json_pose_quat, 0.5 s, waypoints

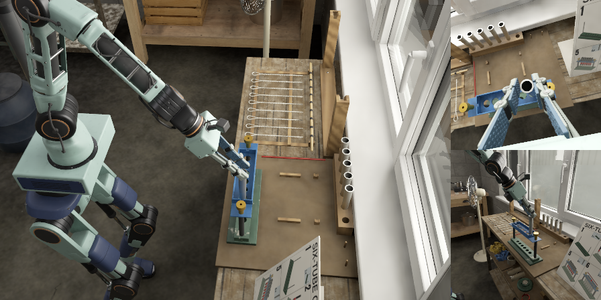R 550 -86 1089, 60 1 -80, 1 -100 0, 26. Base. Camera 637 -850 2017, -11 66 -74, 99 12 -4
{"arm": {"position": [0.550, -0.086, 1.089], "rotation": [0.002, -0.949, -0.004, -0.316], "gripper": 0.026}, "base": [0.000, 0.000, 0.000]}

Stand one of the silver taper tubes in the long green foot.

{"arm": {"position": [0.549, -0.087, 1.013], "gripper": 0.018}}
